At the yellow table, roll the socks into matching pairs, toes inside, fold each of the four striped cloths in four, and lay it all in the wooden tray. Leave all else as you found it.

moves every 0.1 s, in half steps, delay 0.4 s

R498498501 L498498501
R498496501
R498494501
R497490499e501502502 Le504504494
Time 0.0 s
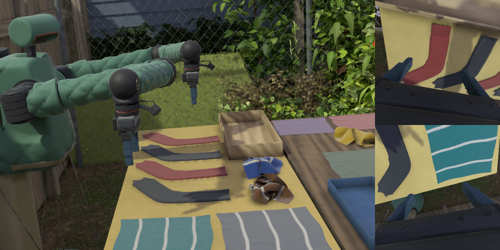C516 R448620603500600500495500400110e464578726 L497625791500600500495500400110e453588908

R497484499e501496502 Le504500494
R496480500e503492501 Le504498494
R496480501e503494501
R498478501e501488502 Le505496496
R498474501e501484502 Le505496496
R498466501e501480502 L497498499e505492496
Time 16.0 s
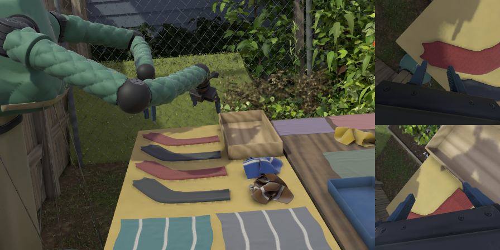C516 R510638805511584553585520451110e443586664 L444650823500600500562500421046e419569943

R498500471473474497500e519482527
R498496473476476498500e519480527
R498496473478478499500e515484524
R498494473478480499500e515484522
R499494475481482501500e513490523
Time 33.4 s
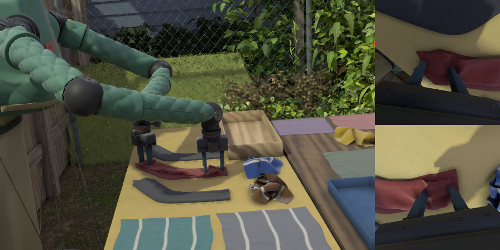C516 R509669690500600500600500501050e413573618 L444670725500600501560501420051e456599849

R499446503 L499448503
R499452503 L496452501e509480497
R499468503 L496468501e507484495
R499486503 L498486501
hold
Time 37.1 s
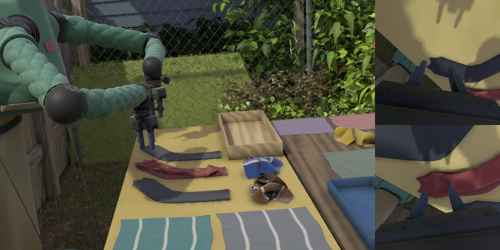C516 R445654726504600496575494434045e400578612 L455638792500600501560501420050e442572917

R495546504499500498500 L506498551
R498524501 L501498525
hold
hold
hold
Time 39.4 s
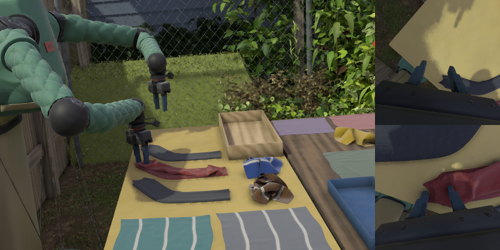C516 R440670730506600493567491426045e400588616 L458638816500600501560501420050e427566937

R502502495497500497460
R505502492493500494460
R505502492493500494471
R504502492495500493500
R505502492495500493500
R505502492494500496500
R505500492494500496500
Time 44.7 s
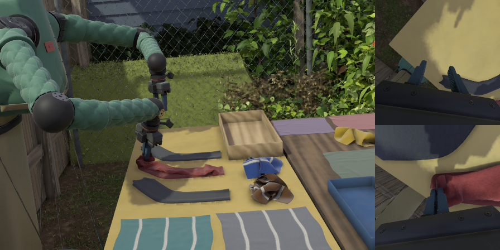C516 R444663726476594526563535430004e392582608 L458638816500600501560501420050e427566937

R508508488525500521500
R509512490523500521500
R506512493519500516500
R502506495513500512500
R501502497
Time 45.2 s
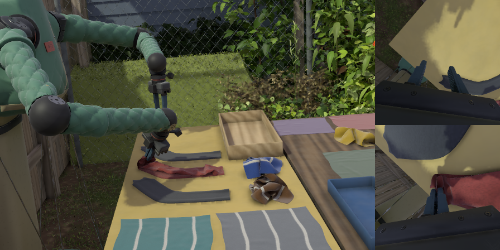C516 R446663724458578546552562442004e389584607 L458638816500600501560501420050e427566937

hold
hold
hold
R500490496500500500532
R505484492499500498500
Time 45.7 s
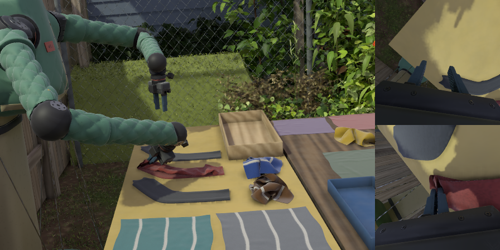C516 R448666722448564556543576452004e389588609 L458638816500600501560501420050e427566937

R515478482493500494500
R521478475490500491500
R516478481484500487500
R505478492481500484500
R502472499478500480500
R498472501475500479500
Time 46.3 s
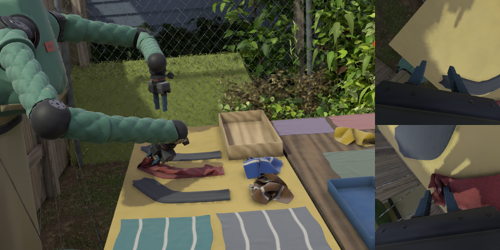C516 R450664720450566555544575451036e389587608 L458638816500600501560501420050e427566937

R497472503475500477500
R497476503475500477500
R497480503475500477500e518482502
R495486504475500477500e521484505
R494492507475500477500
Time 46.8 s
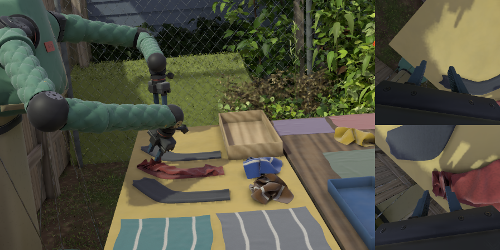C516 R453658717461582542555557439036e389580605 L458638816500600501560501420050e427566937

R493498509475500477500
R490498512475500477500
R486500514473500478500
R485502516473500478500
R483502517475498479500
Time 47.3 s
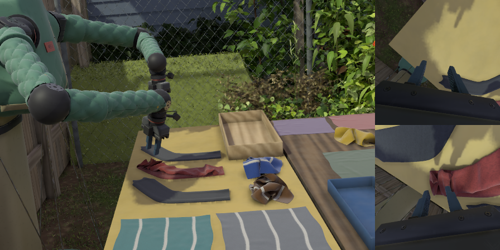C516 R452654717478594524563533430036e391575605 L458638816500600501560501420050e427566937

R485502516480498482500
R489502510487500488500
R494502507493500494500
hold
hold
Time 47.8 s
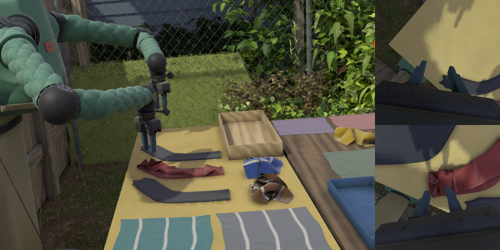C516 R449655721500600500567500426036e397577609 L458638816500600501560501420050e427566937

hold
hold
R498496501
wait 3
R493500505494500496508
R486504509488500490500
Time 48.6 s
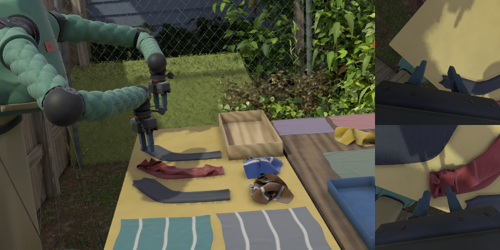C516 R448656723506600493567491426036e399579611 L458638816500600501560501420050e427566937

R481510513481500484500
R480514514478500480500
R483516511475500477500
R486518507475500477500e536528540
R489518506475500477500e536526540
R494518502475500479500e534526539
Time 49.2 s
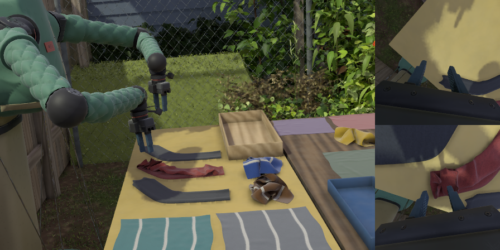C516 R446657724510599488566484427044e401581613 L458638816500600501560501420050e427566937

R499522498479500482500
R504526492484500485500
R508516488490500489500 L497496499
R511508483493500494500
R514500480497500497500
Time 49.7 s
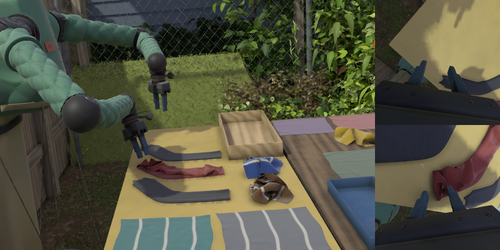C516 R443662726531588465559453434044e409589623 L458638816500600501560501420050e427566937

R517500477
R517500477
R514500480
R508500488
hold
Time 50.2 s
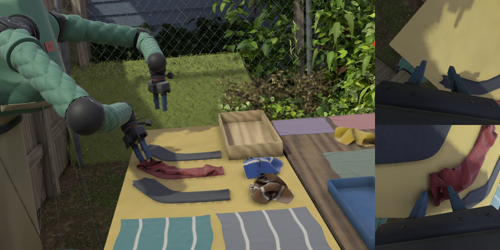C516 R445666723538582458555443439044e410591625 L458638816500600501560501420050e427566937

hold
hold
hold
R501504497499500498460
R502510495499500498460
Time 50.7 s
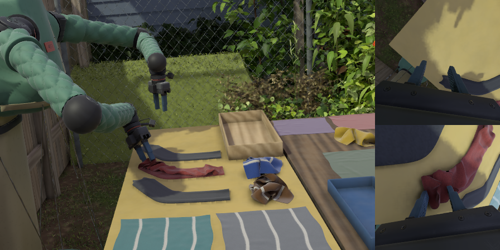C516 R448666719538582457555443439044e409589623 L458638816500600501560501420050e427566937

R504514494500500500462
R502508495
hold
R497500499
hold
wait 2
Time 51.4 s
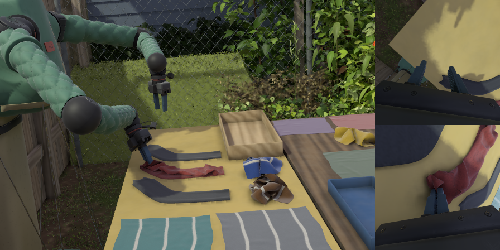C516 R449668718538582457555443439003e408589622 L458638816500600501560501420050e427566937

R497498499504500505500
R499494498510500511500
R499488498519498516500e487474477
R499484498522498520500e483468470
R499482498525498523500e478468470
R497484499526498524500
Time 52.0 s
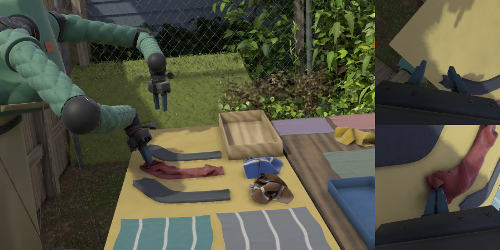C516 R449668718537583458556444439003e408589622 L458638816500600501560501420050e427566937

R499484498525498523500
R499482498525498523500
R499482498525498523500
R500482500525500521500
R500486500519500516500
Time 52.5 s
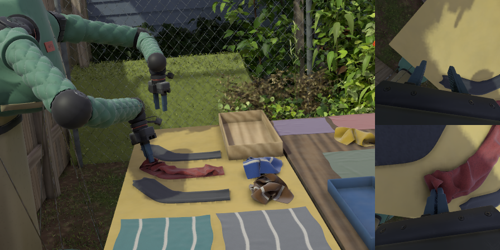C516 R450665718521595476565467431003e403582615 L458638816500600501560501420050e427566937

R500490500513498512500
R497494499507498508500
R500496500503500503500
hold
R498498501
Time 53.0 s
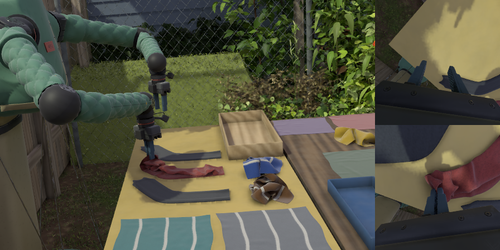C516 R450661717503600496569495428003e397577609 L458638816500600501560501420050e427566937

hold
R498498501503500503500
R500498500509500507500
R501498497516500513500
R500500496522500520500
R504502492526500524500
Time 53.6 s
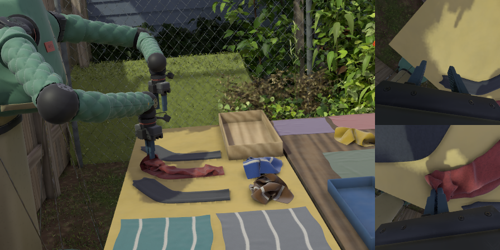C516 R450661717500600499570500428003e396576608 L458638816500600501560501420050e427566937

R504500494526500524500
R504502494526500524500
R504502494526500524500e503506503
R505504492526500524500
R506504493526500524500
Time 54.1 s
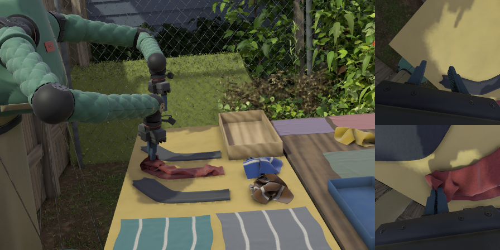C516 R451662716486598514568520430003e393575606 L458638816500600501560501420050e427566937

R506506493527502526500
R506506493526502524500
R505506492523500521500
R504504494518500515500
R501504497512500508500
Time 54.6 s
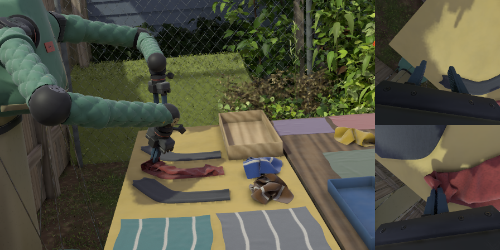C516 R453663714467588534561547437003e391577605 L458638816500600501560501420050e427566937

R498500501504500505500
hold
hold
hold
R502490499500500500527
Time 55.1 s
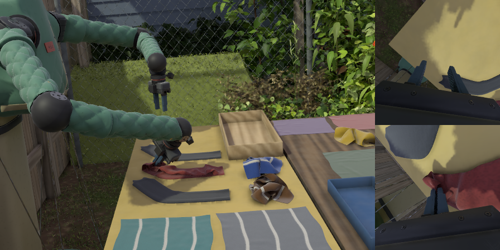C516 R455665712452571551550570449003e391581607 L458638816500600501560501420050e427566937

R504480494499500498500
R508472488493500494500
R512468485490500491500
R510470488486500486500
R504474492481500484500
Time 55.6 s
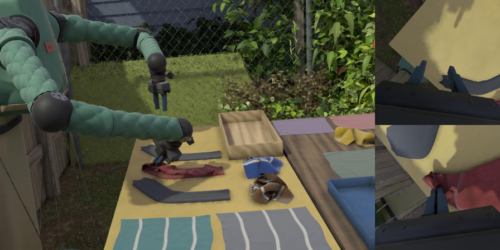C516 R455664712451571551549571449003e391582607 L458638816500600501560501420050e427566937

R498478501478500480500e509474497
R496480506477500479500
R495480508476500477500
R491484510477500479500
R491486510476500477500
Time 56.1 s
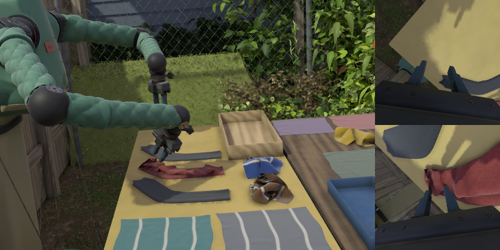C516 R457657709459581542556558441030e390576605 L458638816500600501560501420050e427566937

R490490512475500477500
R488494513475498477500
R488498513477498479500
R486502514477500479500
R483504517475500477500
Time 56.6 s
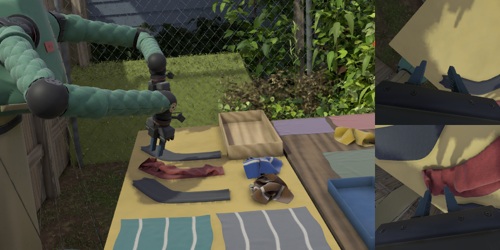C516 R456654711476594525565535432030e390571603 L458638816500600501560501420050e427566937

R482506520475500477500
R482508521477500479500
R483508517483500483500
R488506513487500488500
Re518504513
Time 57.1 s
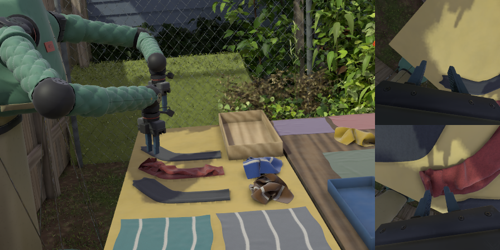C516 R453655715498600501570502428030e394571605 L458638816500600501560501420050e427566937

R497498503
R498496501
hold
hold
hold
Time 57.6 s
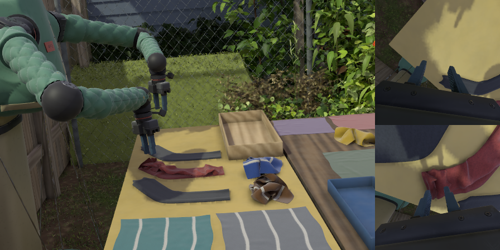C516 R450657718509599490569486429030e399575609 L458638816500600501560501420050e427566937

R494502507499500498516
R488506513
R481510518497502499500
R482514520497504497500
R485516516497504497500
R488518513
R492520507499502498500
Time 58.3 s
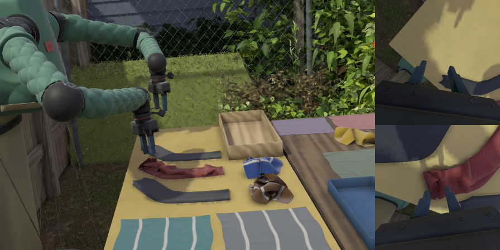C516 R449657719510599490569486429033e400575610 L458638816500600501560501420050e427566937

R496520501499502498500
R502522495
R504522494
R504518492
R504512492
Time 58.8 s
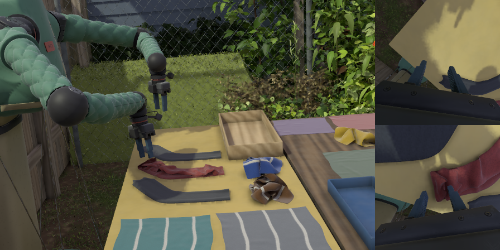C516 R446662723511599487567483427046e401580613 L458638816500600501560501420050e427566937

R502506495
hold
hold
hold
R498498501
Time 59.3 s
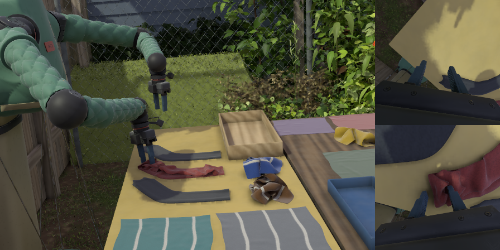C516 R447668721511598487566483427046e400582613 L458638816500600501560501420050e427566937

R498500501
R498502501
R499504498
hold
R498502501
R498502501
hold
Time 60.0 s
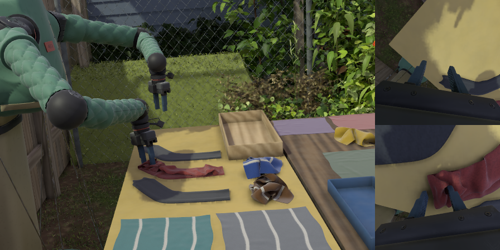C516 R447669721512598487566483427046e400582613 L458638816500600501560501420050e427566937

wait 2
R499502498494500496460
R501504497485500488460
R503504497484500485460
R502504495490500491460
R501500497497500497490
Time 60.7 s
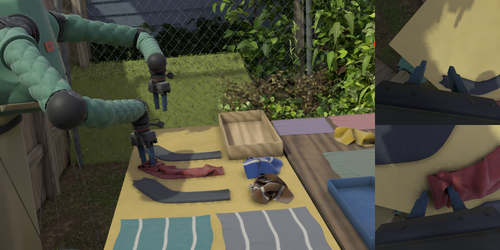C516 R447669721511598487566483427046e400582613 L458638816500600501560501420050e427566937

R497496499499500498495
R497500499
hold
hold
hold
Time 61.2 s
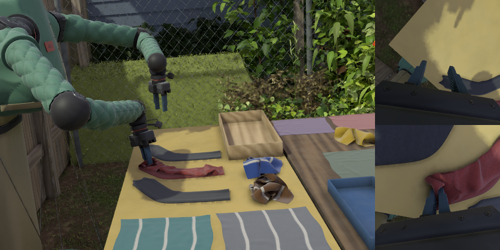C516 R448669720518596479565472429009e402584615 L458638816499600501560501420050e427566937

hold
hold
R500494500504500505500
R500488500510500509500
R499480498516500515500
R499474498521498518500
